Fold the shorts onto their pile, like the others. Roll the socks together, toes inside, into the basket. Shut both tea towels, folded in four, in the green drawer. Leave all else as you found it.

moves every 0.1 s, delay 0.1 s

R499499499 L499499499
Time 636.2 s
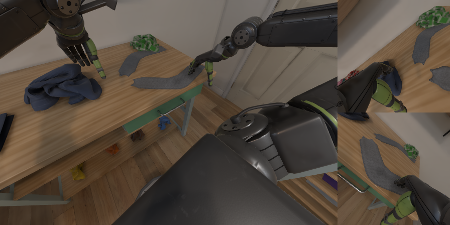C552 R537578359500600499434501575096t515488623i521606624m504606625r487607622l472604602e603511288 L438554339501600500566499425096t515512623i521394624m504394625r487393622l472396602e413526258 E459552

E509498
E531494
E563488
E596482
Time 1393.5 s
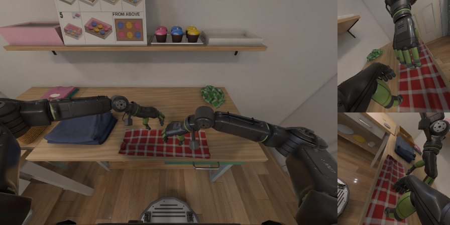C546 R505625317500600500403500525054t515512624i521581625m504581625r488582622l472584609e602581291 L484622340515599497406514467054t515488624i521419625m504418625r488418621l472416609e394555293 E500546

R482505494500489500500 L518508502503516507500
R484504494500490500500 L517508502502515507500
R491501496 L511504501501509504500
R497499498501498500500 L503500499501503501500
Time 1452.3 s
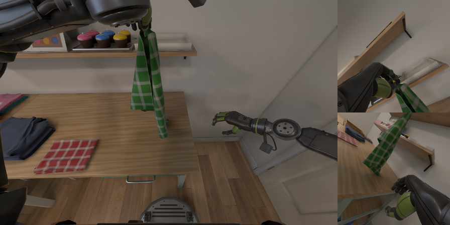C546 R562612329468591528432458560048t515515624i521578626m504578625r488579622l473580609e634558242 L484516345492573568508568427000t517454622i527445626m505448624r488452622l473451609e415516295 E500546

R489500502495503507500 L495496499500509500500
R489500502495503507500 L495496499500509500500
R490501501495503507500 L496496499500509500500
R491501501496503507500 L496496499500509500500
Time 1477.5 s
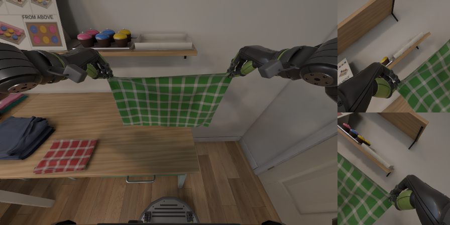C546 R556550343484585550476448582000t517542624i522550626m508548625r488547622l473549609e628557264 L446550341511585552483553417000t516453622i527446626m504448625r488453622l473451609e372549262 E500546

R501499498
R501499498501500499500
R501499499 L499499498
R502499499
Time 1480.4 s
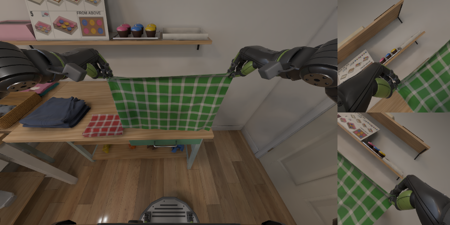C546 R557549343485585551476447581000t517542624i522550626m508548625r488547622l473549609e630557265 L446550341511585552483553417000t516453622i527446626m504448625r488453622l473451609e373549263 E500546

hold
hold
R503502504500500500500
hold
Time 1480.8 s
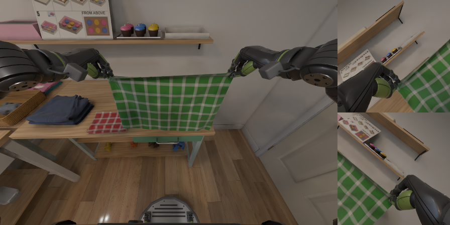C546 R557550343485585551476447581000t517542624i522550626m508548625r488547622l473549609e629557263 L446550341511585551483553417000t516453622i527446626m504448625r488453622l473451609e372549262 E500546

hold
hold
hold
hold
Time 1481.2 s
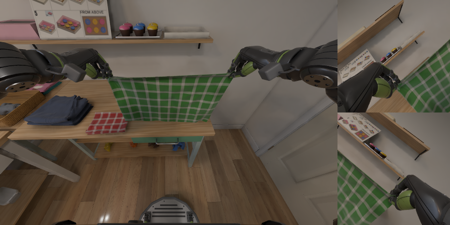C546 R557550343485585551476447581000t517542624i522550626m508548625r488547622l473549609e629557263 L446550340511585552483553417000t516453622i527446626m504448625r488453622l473451609e372549262 E500546

hold
hold
R500499498 L500498498
hold
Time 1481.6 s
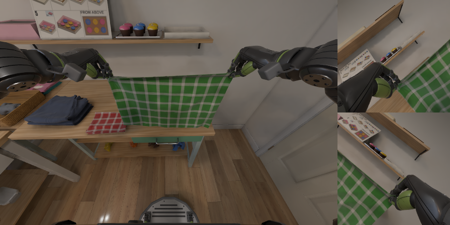C546 R557550343485585551476447581000t517542624i522550626m508548625r488547622l473549609e629557263 L446550341511585551483553417000t516453622i527446626m504448625r488453622l473451609e372549262 E500546

hold
hold
hold
hold
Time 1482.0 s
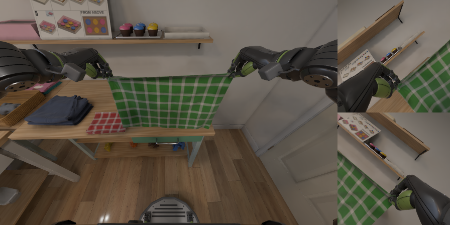C546 R557550343485585551476447581000t517542624i522550626m508548625r488547622l473549609e629557263 L446549341511585552483553417000t516453622i527446626m504448625r488453622l473451609e372549262 E500546

hold
hold
hold
hold
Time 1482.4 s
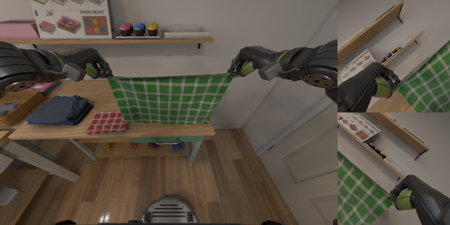C546 R557550343485585551476447581000t517542624i522550626m508548625r488547622l473549609e629557263 L446550341511585552483553417000t516453622i527446626m504448625r488453622l473451609e372549262 E500546

hold
hold
hold
hold
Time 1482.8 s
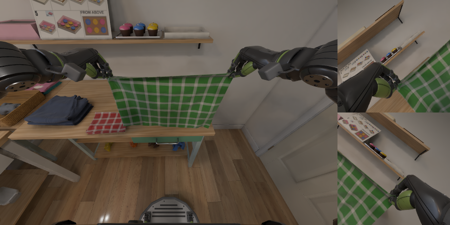C546 R557550343485585551476447581000t517542624i522550626m508548625r488547622l473549609e629557263 L446550341511585552483553417000t516453622i527446626m504448625r488453622l473451609e372549262 E500546

hold
hold
hold
hold
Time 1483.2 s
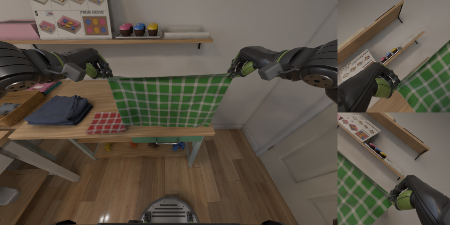C546 R557550343485585551476447581000t517542624i522550626m508548625r488547622l473549609e629557263 L446550341511585552483553417000t516453622i527446626m504448625r488453622l473451609e372549262 E500546

hold
hold
hold
hold
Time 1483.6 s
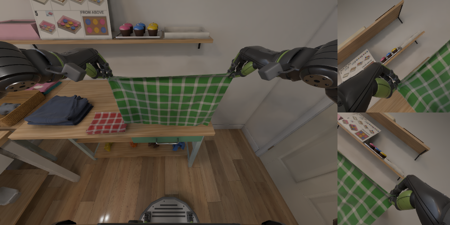C546 R557550343485585551476447581000t517542624i522550626m508548625r488547622l473549609e629557263 L446550341511585552483553417000t516453622i527446626m504448625r488453622l473451609e372549262 E500546

hold
hold
hold
hold
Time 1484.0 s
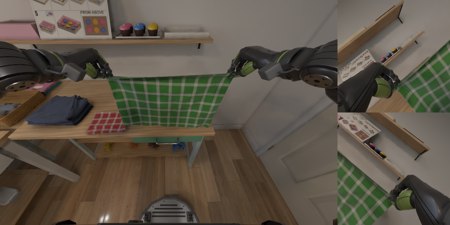C546 R557550343485585551476447581000t517542624i522550626m508548625r488547622l473549609e629557263 L446550341511585552483553417000t516453622i527446626m504448625r488453622l473451609e372549262 E500546

hold
hold
hold
hold
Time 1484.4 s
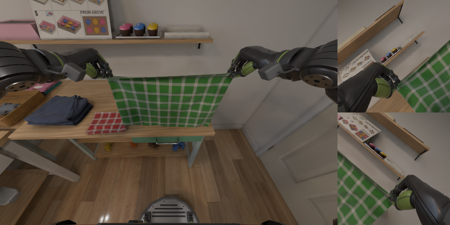C546 R557550343485585551476447581000t517542624i522550626m508548625r488547622l473549609e629557263 L446550341511585552483553417000t516453622i527446626m504448625r488453622l473451609e372549262 E500546

hold
hold
hold
hold
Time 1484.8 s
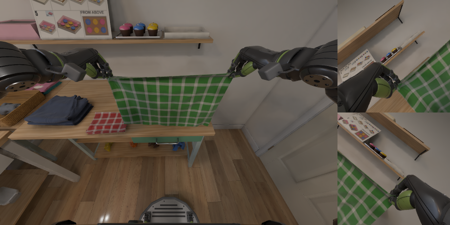C546 R557550343485585551476447581000t517542624i522550626m508548625r488547622l473549609e629557263 L446550341511585552483553417000t516453622i527446626m504448625r488453622l473451609e372549262 E500546

hold
hold
hold
hold
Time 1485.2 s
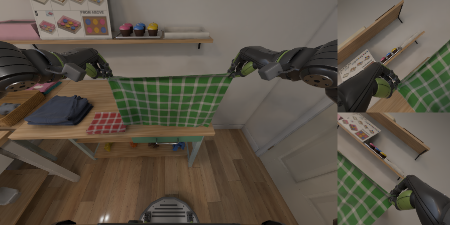C546 R557550343485585551476447581000t517542624i522550626m508548625r488547622l473549609e629557263 L446550341511585552483553417000t516453622i527446626m504448625r488453622l473451609e372549262 E500546

hold
R500499494497500499500 L500500494497500501500
R499499490494500499500 L500502489495500501500
R499499488493500498500 L501502487494500501500
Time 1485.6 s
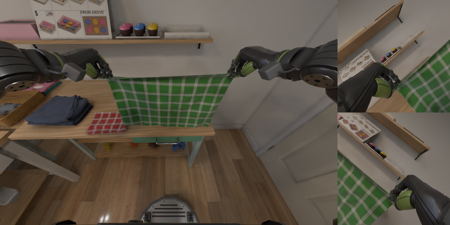C546 R557550342486586550476448582000t517542624i522550626m508548625r488547622l473549609e629557263 L446550340510586550483551416000t516453622i527446626m504448625r488453622l473451609e372549262 E500546

R499500487493500498500 L500502487493500502500
R499501487493500498500 L501502487493500502500
R500503488493500498500 L501504488493500502500
R500503489492500498500 L501505488492500502500
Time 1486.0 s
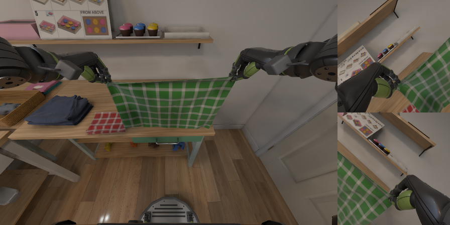C546 R557551337488591540475458587000t517542624i522550626m508548625r488547622l473549609e628555265 L446552334508591541482542411000t516453622i527446626m504448625r488453622l473451609e373547263 E500546

R500503489492500497500 L500504488492500501500
R500503489492500497500 L500504488492500501500
R500503488492500498500 L500505488492500502500
R500503488492500498500 L500505488492500502500
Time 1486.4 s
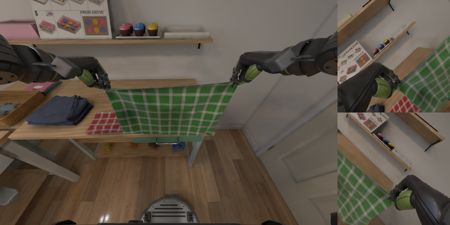C546 R557553332492595530473469591000t517542624i522550626m508548625r488547622l473549609e627553267 L446554329506595530481531407000t516453622i527446626m504448625r488453622l473451609e373546264 E500546

R500503488492500497500 L500505488492500502500
R500507490492500497500 L501509490491500502500
R500510492491500498500 L501514491491500502500
R499512492491500498500 L500516491491500502500
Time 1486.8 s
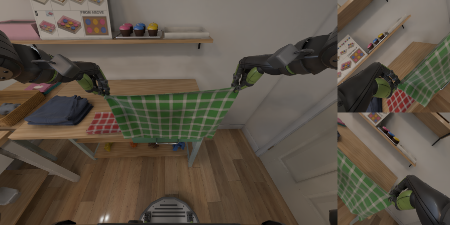C546 R557555327495598518473481594000t517542624i522551626m508548625r488547622l473549609e626552269 L446557324504598518480519404000t516453622i527446626m504448625r488453622l473451609e374545266 E500546

R499512492491500497500 L500515491491500502500
R500512491491499497500 L500515491491500502500
R500513492492500497500 L500515492491500502500
R500516494494500498500 L500518494493500501500
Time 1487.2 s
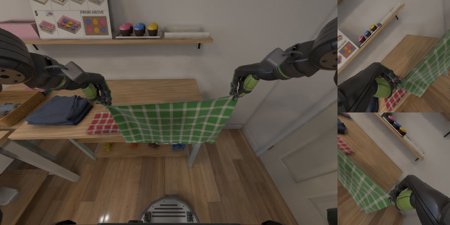C546 R557561324498600504472495596000t517542624i522551626m508548625r488547622l473549609e625552271 L446565320501600505480505402000t516453622i527446626m504448625r488453622l473451609e375546267 E500546

R500518497495500499500 L500520497496500501500
R501519499496500499500 L500520498497500501500
R500519500497500499500 L500520498497500501500
R500519499497500499500 L500520498497500501500e499502498
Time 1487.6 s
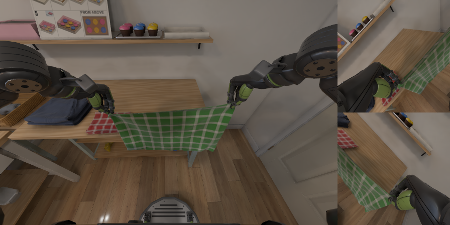C546 R557569322501600496472504596000t517542624i522551626m508548625r488547622l473549609e625555271 L446573319499600497480496402000t516453622i527446626m504448625r488453622l473451609e375548267 E500546

R500519499497500499500 L500520499497500500500e498503497
R501519499497500499500 L500519499497500500500
R500519499497500499500 L500520498497500501500
R500519500498500499500 L500520498498500501500
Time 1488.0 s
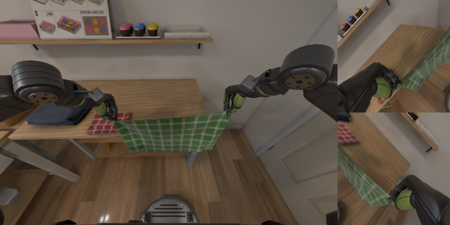C546 R557579322502600491472509596000t517542624i522551626m508548625r488547622l473549609e625558270 L446584318498600491480491402000t516453622i527446626m504448625r488453622l473451609e374551267 E500546

R500519500 L500519499
R500519500 L499518499
R500520501 L500519498
R501520501 L500519499
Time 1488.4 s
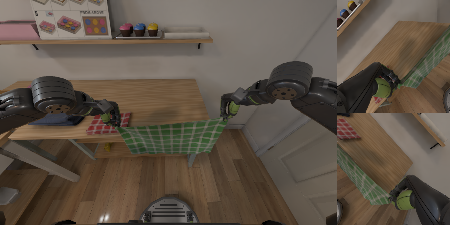C546 R557586322503599490472511595000t517542624i522551626m508548625r488547622l473549609e626561269 L446591318498599490480489403000t516453622i527446626m504448625r488453622l473451609e374553266 E500546

R501520501 L500519500
R500519501 L499518499
R500519501 L499518499
R500520501e502503496 L499519499
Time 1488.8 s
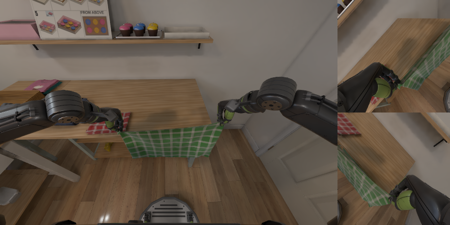C546 R557596323503599490472511595000t517542624i522551626m508548625r488547622l473549609e626564267 L446600318498599490480489403000t516453622i527446626m504448625r488453622l473451609e373556265 E500546

R500518501 L500518499
R501510500 L500510499
R501503499
hold
